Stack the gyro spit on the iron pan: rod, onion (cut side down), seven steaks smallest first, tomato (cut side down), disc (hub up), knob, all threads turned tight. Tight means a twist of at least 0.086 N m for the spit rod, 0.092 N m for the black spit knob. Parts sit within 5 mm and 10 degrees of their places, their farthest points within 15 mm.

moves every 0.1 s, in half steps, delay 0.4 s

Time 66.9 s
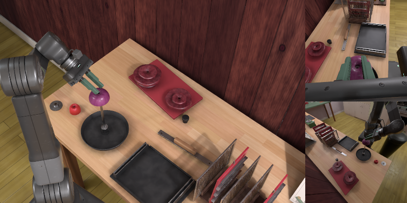C552 R452785484569564466456500410022e414699426

R504600501
R506612499
R507616497
R509616496
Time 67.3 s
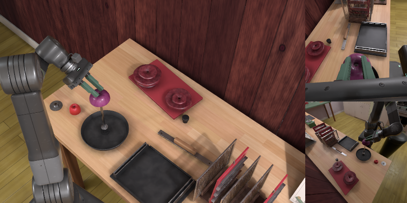C552 R452790483570563466456501410022e413700429

R509616496
R509610496
R509602496
R507588495
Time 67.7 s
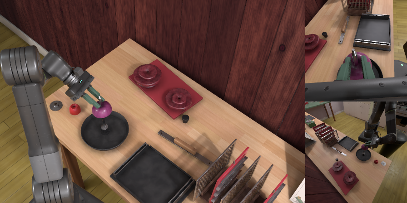C552 R451809484571562466456501410022e411705441

R507572495
R507558497
R509548496
R509538496
